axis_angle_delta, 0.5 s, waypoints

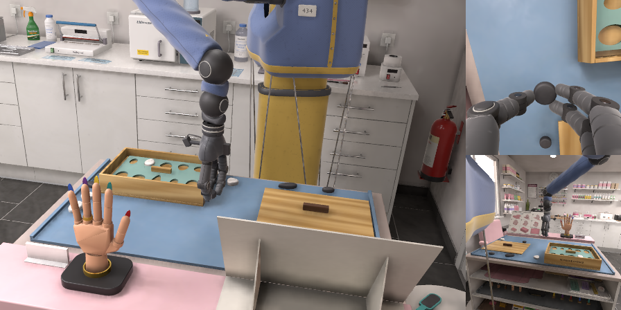R 750 -428 968, 1 0 -100, -91 41 -1, 27, tips 0 -25 176, 15 28 178, -15 21 178. Base. Camera 1942 -504 1629, -90 10 -42, 9 99 5

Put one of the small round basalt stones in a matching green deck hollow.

position: -10.1 -10.6 0.0; rotation: -0.01 0.01 1.00 31.4; gripper: 1.2; thumb: 0.0 2.3 -1.0; index: 0.0 -2.1 -0.6; middle: 0.0 -1.5 -0.6
base: 0.0 0.0 0.0
